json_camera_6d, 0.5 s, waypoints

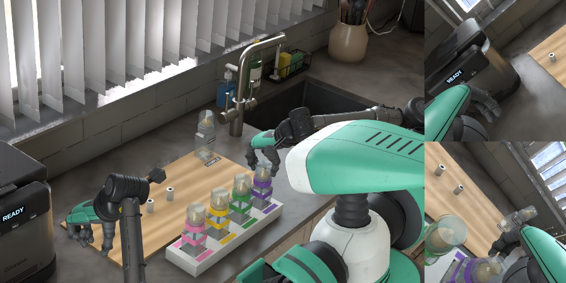R 135 71 1820, 5 75 66, -76 -40 52, 39, tips 13 18 124, 24 72 125, 5 72 125, -10 42 56, -22 42 51. L -235 208 1395, -6 86 51, 77 37 -52, 34, tips 15 -22 124, 23 -71 125, 6 -71 125, -10 -40 66, -22 -39 59. Base. Camera 1131, 7 -86 -51
{"right": {"position": [0.135, 0.071, 1.820], "rotation": [-0.653, 0.523, -0.548, -0.756, -0.402, 0.516], "gripper": 0.039, "thumb": [0.013, 0.018, 0.124], "index": [0.024, 0.072, 0.125], "middle": [0.005, 0.072, 0.125], "ring": [-0.010, 0.042, 0.056], "little": [-0.022, 0.042, 0.051]}, "left": {"position": [-0.235, 0.208, 1.395], "rotation": [0.635, -0.360, 0.684, 0.770, 0.366, -0.522], "gripper": 0.034, "thumb": [0.015, -0.022, 0.124], "index": [0.023, -0.071, 0.125], "middle": [0.006, -0.071, 0.125], "ring": [-0.010, -0.040, 0.066], "little": [-0.022, -0.039, 0.059]}, "base": [0.000, 0.000, 0.000]}

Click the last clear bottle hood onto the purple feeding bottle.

{"right": {"position": [0.136, 0.071, 1.821], "rotation": [-0.648, 0.525, -0.551, -0.759, -0.386, 0.525], "gripper": 0.026, "thumb": [0.012, 0.023, 0.123], "index": [0.024, 0.070, 0.125], "middle": [0.005, 0.070, 0.124], "ring": [-0.010, 0.043, 0.056], "little": [-0.022, 0.042, 0.051]}, "left": {"position": [-0.235, 0.208, 1.396], "rotation": [0.635, -0.359, 0.684, 0.770, 0.365, -0.523], "gripper": 0.034, "thumb": [0.015, -0.022, 0.124], "index": [0.023, -0.071, 0.125], "middle": [0.006, -0.071, 0.125], "ring": [-0.010, -0.040, 0.066], "little": [-0.021, -0.039, 0.059]}, "base": [0.000, 0.000, 0.000]}
